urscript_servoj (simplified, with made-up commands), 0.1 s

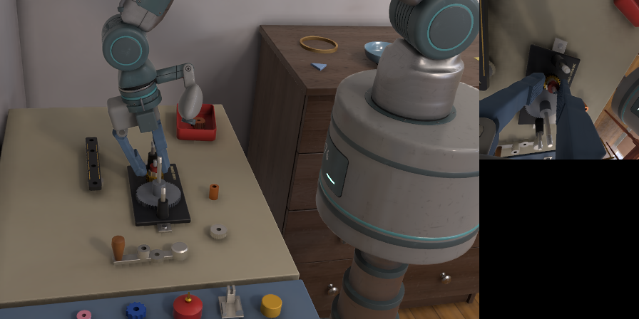R joints -5 46 105 -1 43 -92, 505 37 43, -25 -3 -97, -96 -12 26, 26. Torso joints 257. Base. Camera 523 991 652, -15 -84 -52, -99 11 10
servoj([-0.0837, 0.8104, 1.8285, -0.0135, 0.7573, -1.6004])
rq_move(181)
set_torso([0.257])
set_base([0.000, 0.000, 0.0000])

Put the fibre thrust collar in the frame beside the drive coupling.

servoj([-0.0848, 0.8096, 1.8297, -0.0133, 0.7560, -1.5999])
set_base([0.000, 0.000, 0.0001])
